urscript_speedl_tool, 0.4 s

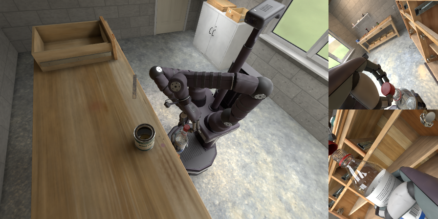R 202 865 395, 29 2 -96, -96 0 -29, 26, tips 15 23 137, 21 67 139, 4 62 139, -12 69 135, -28 83 120. L 190 683 427, 6 100 -5, -74 7 67, 27, tips 15 -19 140, 24 -62 141, 6 -61 141, -9 -37 58, -23 -36 52. Camera 973, 8 79 61, 100 -10 0

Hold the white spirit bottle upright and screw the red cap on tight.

speedl(in_tool([0.000, 0.000, 0.000, 0.00, 0.00, 0.00]), a=5) # right
rq_move(230) # right
set_thumb([0.000, 0.000, 0.000]) # right
set_index([0.000, 0.000, 0.000]) # right
set_middle([0.000, 0.000, 0.000]) # right
set_ring([0.000, 0.000, 0.000]) # right
set_little([0.000, 0.000, 0.000]) # right
speedl(in_tool([0.002, 0.006, 0.028, -0.03, -0.01, 0.00]), a=5) # left
rq_move(227) # left
set_thumb([0.003, -0.002, 0.000]) # left
set_index([0.000, 0.000, 0.000]) # left
set_middle([0.000, 0.000, 0.000]) # left
set_ring([0.000, 0.000, 0.000]) # left
set_little([0.000, 0.000, 0.000]) # left
